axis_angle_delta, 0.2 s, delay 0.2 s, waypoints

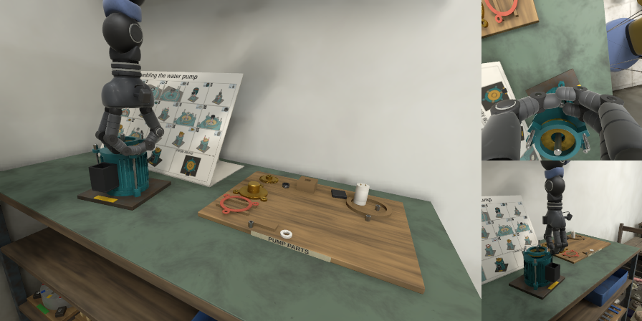R 635 -126 129, 0 0 -100, -84 54 0, 0, tips 0 -13 159, 15 0 156, -15 13 161. Base. Camera 141 -498 303, 93 20 -30, 22 -97 4

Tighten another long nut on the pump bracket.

position: -0.1 0.1 0.1; rotation: 0.09 0.11 0.99 0.5; gripper: 0.2; thumb: 0.0 -0.3 0.0; index: 0.0 0.4 0.0; middle: 0.0 0.4 0.0
base: 0.0 0.0 0.0
